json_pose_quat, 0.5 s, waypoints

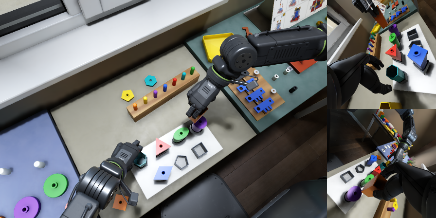R 418 -63 971, 1 -1 -100, -19 98 -1, 33, tips 13 16 104, 20 61 105, 5 62 105, -9 36 47, -18 35 43. L 411 179 891, 1 1 -100, -53 85 0, 51, tips 12 -7 104, 20 -71 105, 6 -71 105, -8 -34 52, -18 -33 48. Base. Camera 300 172 1535, 29 -24 -93, -54 -84 5
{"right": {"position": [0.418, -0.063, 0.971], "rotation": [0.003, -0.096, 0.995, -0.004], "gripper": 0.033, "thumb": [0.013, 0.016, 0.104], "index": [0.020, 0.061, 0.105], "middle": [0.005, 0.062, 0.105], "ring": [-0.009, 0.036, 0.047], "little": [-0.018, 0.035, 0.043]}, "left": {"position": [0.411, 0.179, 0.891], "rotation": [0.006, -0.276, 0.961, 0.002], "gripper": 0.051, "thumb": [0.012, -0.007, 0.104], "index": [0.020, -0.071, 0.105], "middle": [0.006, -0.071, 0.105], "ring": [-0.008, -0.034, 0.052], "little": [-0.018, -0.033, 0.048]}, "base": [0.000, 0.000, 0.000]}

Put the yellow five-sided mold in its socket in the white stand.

{"right": {"position": [0.329, -0.044, 0.899], "rotation": [-0.002, -0.003, 1.000, -0.001], "gripper": 0.018, "thumb": [0.014, 0.030, 0.101], "index": [0.020, 0.054, 0.104], "middle": [0.005, 0.055, 0.103], "ring": [-0.009, 0.036, 0.048]}, "left": {"position": [0.430, 0.257, 0.871], "rotation": [-0.001, -0.379, 0.926, -0.001], "index": [0.020, -0.072, 0.105], "middle": [0.006, -0.072, 0.105], "ring": [-0.008, -0.034, 0.056], "little": [-0.017, -0.033, 0.050]}}
